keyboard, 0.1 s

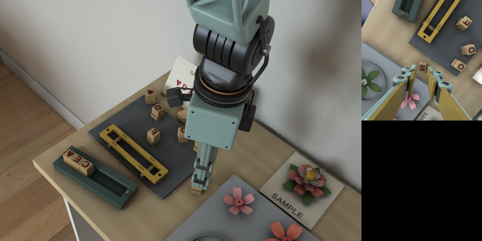R 91 657 433, -1 100 0, 28 0 96, 27. Camera 727, 5 76 65, 100 -7 0

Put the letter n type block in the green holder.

-
